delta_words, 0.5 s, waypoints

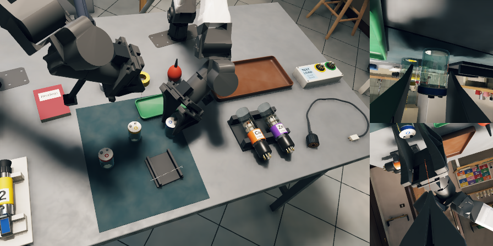R -28 469 408, 79 50 37, -36 -11 93, 0. L 55 616 423, -62 61 -49, 59 -5 -80, 46. Camera 649, 12 81 57, 99 -15 0

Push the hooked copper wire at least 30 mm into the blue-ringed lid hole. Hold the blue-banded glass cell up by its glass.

R right 0 L right 2 down 4 tipaway 1 close 2
